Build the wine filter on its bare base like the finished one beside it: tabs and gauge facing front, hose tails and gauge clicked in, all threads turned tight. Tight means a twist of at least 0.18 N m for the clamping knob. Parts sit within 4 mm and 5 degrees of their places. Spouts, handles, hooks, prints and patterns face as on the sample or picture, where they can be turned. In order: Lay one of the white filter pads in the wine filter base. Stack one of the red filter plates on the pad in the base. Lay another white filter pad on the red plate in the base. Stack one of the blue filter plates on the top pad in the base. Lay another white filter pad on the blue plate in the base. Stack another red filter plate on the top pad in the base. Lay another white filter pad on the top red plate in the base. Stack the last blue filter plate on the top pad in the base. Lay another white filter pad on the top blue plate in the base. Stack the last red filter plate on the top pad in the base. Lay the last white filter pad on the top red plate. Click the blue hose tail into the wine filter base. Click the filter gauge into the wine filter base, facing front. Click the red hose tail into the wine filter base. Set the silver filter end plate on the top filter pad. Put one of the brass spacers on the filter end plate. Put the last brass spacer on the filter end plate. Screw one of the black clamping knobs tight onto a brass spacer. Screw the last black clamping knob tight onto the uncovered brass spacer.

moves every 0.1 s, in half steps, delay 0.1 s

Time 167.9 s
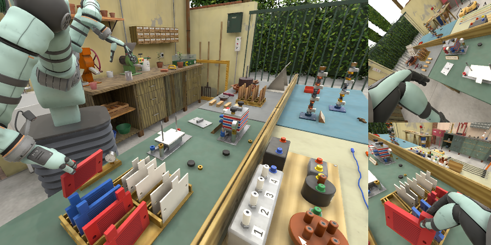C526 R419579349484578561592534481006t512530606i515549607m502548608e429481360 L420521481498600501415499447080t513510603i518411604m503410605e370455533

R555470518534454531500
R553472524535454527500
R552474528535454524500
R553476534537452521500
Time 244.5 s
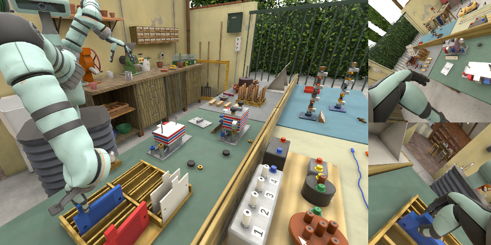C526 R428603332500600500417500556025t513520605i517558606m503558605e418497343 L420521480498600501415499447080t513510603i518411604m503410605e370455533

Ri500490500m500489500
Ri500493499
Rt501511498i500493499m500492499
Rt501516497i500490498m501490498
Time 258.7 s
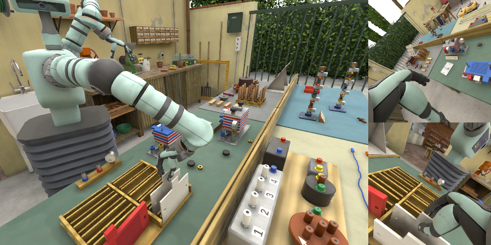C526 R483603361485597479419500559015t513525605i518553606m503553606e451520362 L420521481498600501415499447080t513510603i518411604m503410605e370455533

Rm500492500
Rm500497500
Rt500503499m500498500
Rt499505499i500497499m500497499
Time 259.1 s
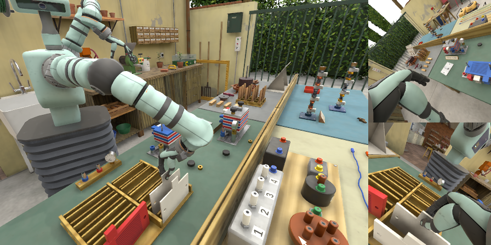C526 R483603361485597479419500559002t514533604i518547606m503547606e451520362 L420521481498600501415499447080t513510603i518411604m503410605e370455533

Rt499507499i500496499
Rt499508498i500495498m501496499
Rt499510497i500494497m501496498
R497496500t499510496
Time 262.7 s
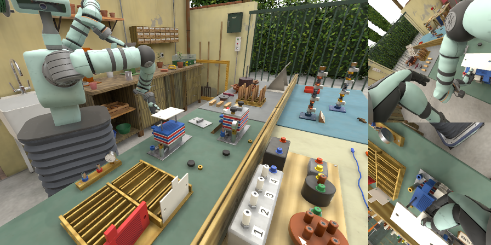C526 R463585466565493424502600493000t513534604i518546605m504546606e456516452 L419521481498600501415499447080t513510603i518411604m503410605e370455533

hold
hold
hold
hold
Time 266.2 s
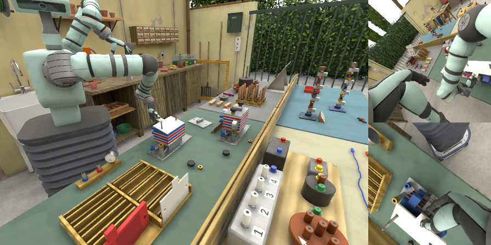C526 R461598467568514428486599507009t513529604i518551605m504551605e459525447 L420521481498600501415499447080t513510603i518411604m503410605e370455533

R469512518
R462504520502502504500i499506500
R454496508507510519500
R451486487514522533500t500498500
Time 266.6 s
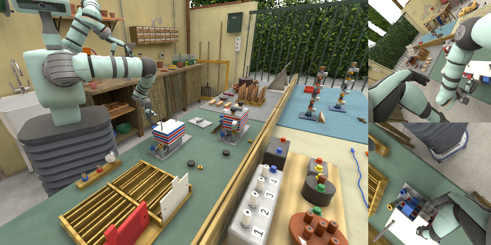C526 R455601471567516428485599507036t513516605i518564606m503564606e457527450 L420521481498600501415499447080t513510603i518411604m503410605e370455533

R466470450514536536500
R489458417513546532500
R513454404513552524500
R531456398516552519500
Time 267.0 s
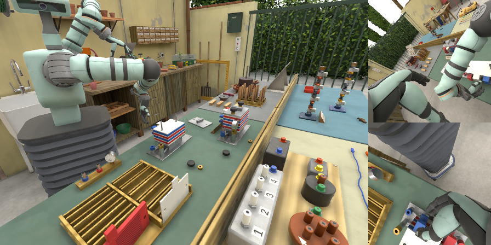C526 R447596461542537417466591524038t513514605i518564605m503565606e465528433 L419521481498600501415499447080t513510603i518411604m503410605e370455533

R541464396518550513500
R544468396521548510500
R542474397523546507500
R541478396526544503500
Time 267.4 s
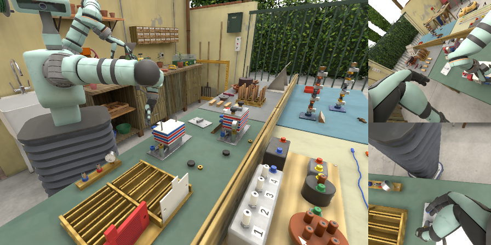C526 R454589439504553416470581550038t513514605i518564605m503565606e467524396 L420521480498600501415499447080t513510603i518411604m503410605e370455533

R539482394527544502500
R536484392529544503500
R533488389531542503500
R529492388533542501500
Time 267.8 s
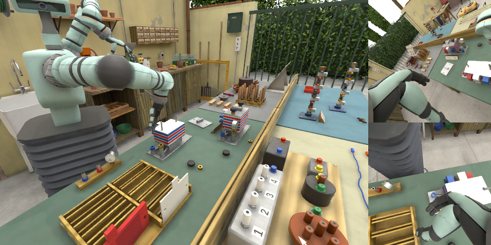C526 R462586416475570433489567574038t513514605i518564605m503565606e452516364 L420521480498600501415499447080t513510603i518411604m503410605e370455533

R524492387533544501500
R519494388533546501500
R513496388533546501500
R509498384533548501500
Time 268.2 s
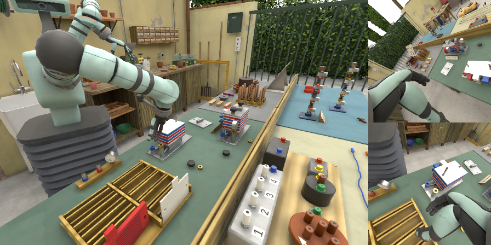C526 R468586391457583465516545588038t513514605i518564605m503565606e433503349 L420521480498600501415499447080t513510603i518411604m503410605e370455533

R503498385531550503500
R497500385531552503500
R492500386530554502500
R488500388527556502500
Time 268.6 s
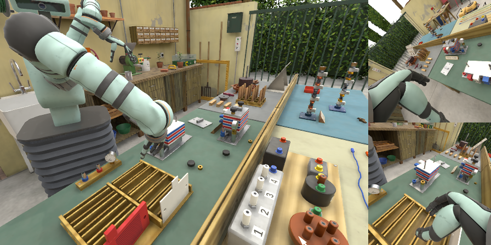C526 R469586363450586510553522582038t513514605i518564605m503565606e425497346 L420521480498600501415499447080t513510603i518411604m503410605e370455533

R481502390524558502500
R477502391521560502500
R471502397519562503500
R468502405513564503500
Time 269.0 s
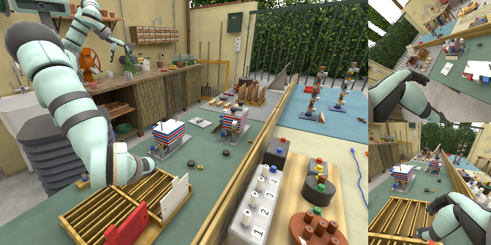C526 R465587339462580546584510552038t513514605i518564605m503565606e427503345 L420521480498600501415499447080t513510603i518411604m503410605e370455533

R466502413506566502500
R465504426502566501500
R465506442496566499500
R466508456490566497500
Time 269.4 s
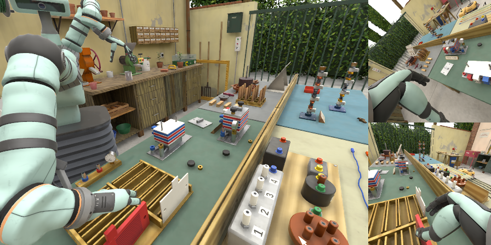C526 R460587322485578561599509512038t513514605i518564605m503565606e426506343 L420521480498600501415499447080t513510603i518411604m503410605e370455533

R472510471484562494500
R480510483481556495500
R487508494483544496500
R493506502488528495500e486480501
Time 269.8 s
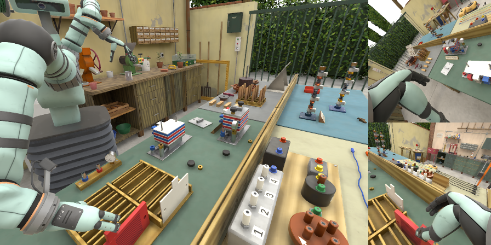C526 R455590313518585550592503461038t513514605i518564605m503565606e422497345 L419521480498600501415499447080t513510603i518411604m503410605e370455533

R497504503494512498500
hold
hold
hold
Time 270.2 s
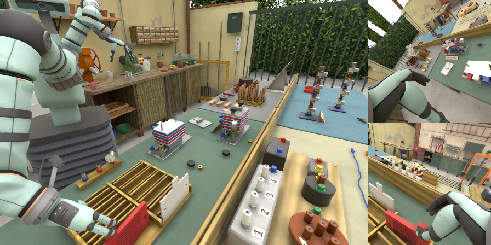C526 R454592313523587544588500453038t513514605i518564605m503565606e421496345 L420521480498600501415499447080t513510603i518411604m503410605e370455533

hold
hold
R499494504
hold
hold
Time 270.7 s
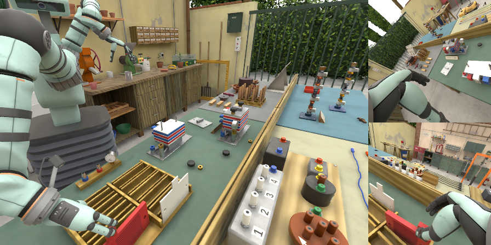C526 R455591314523587544589500453038t513514605i518564605m503565606e421495345 L420521480498600501415499447080t513510603i518411604m503410605e370455533

hold
R497508500500502500500t500506500i500495500m500494500
R497522500
R497532500500502497500i500495500
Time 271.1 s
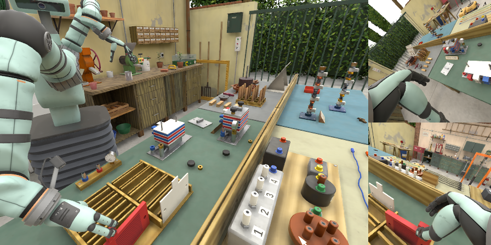C526 R455593314523587544588501453033t513516605i517562605m503562606e421496345 L420521480498600501415499447080t513510603i518411604m503410605e370455533

R497538500t501511498i500493499m500496499
R497536500t500501500i500499500m500499500
R499526502
R499512502m500501500
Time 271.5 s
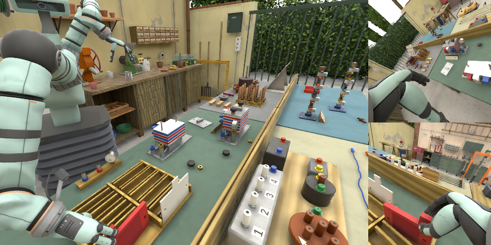C526 R455602313524586544588500452022t513523604i517557605m503558605e425504343 L420521480498600501415499447080t513510603i518411604m503410605e370455533

hold
hold
Rt501507500i500494500m500494500
Rt501514499i500490500m500488500
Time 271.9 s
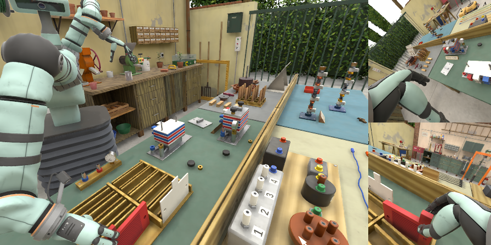C526 R454603313524586544588499452026t513520605i518558605m503559605e425506343 L420521480498600501415499447080t513510603i518411604m503410605e370455533

Ri500490500m500488500
Ri500492500
Rt501508499i500493499m500493499
Rt501514497i500489498m501490497
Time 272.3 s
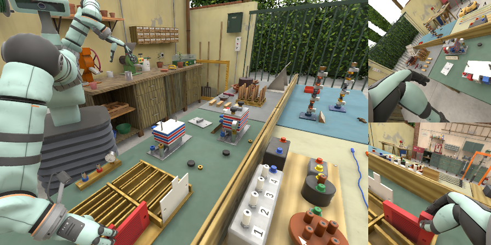C526 R455603313525586544588499452008t514529605i518549606m503549607e425506343 L420521480498600501415499447080t513510603i518411604m503410605e370455533

Rt501519495i499487496m501489496
Rt501524492i499485495
Rt501529489i499485494
Rt501532486
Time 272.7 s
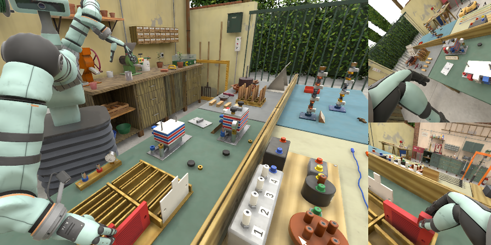C526 R454602313525586544588499452006t514529606i519548607m504547607e425506343 L420521480498600501415499447080t513510603i518411604m503410605e370455533

hold
hold
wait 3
R499482502
R497462503
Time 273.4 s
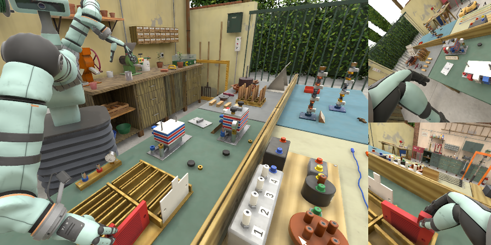C526 R454602313524586544588500452006t514530606i521548607m504548607e425506343 L420521480498600501415499447080t513510603i518411604m503410605e370455533

R498436506496496502500
R501416514493490502500e457424514
R512416542490478502500
R520426569486466501500
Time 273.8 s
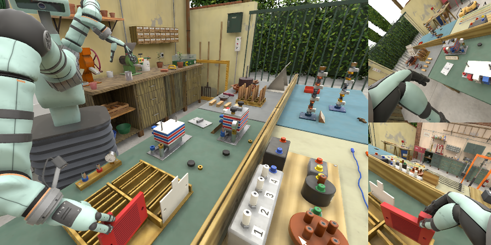C526 R455588316521588542590499457006t513530606i521548607m504549608e416488347 L420521480498600501415499447080t513510603i518411604m503410605e370455533

R527442586484460500500
R531458597484456497500
R530470601485456496500
R527476604484458494500
